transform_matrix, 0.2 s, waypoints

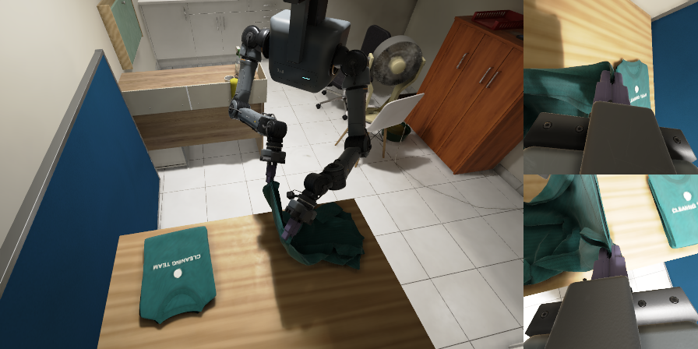R 535 137 1052, 66 26 -71, 58 -78 26, 4. L 724 316 1051, 82 -7 -56, 36 -71 61, 5. Base. Camera 1129 453 1838, -57 -34 -75, -52 85 1
right matrix: 0.483 0.577 0.659 0.535 0.576 -0.776 0.257 0.137 0.659 0.256 -0.707 1.052; gripper: 0.004
left matrix: 0.442 0.356 0.823 0.724 0.701 -0.710 -0.069 0.316 0.560 0.607 -0.564 1.051; gripper: 0.005
base: 0.000 0.000 0.000

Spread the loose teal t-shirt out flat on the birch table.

right matrix: 0.502 0.593 0.629 0.549 0.581 -0.770 0.263 0.122 0.641 0.234 -0.731 1.032; gripper: 0.000
left matrix: 0.459 0.380 0.803 0.738 0.698 -0.714 -0.061 0.300 0.550 0.588 -0.593 1.031; gripper: 0.000
